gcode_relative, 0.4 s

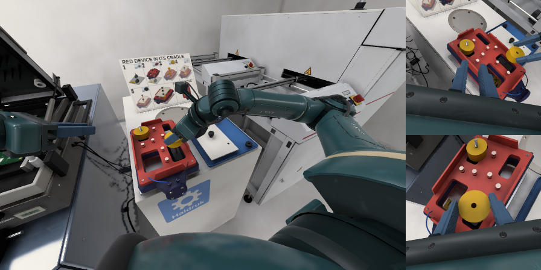R 438 -102 153, 52 47 -71, 67 -74 0, 53. L 468 101 228, 53 -65 -55, -77 -64 1, 20. Base. Head -27 40. Camera 105 -38 430, 68 -34 -65, -45 -89 0

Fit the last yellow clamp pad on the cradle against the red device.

T1 G91 G1 X0.0 Y0.5 Z-14.0 A0.0 B0.0 C0.0 S43.8
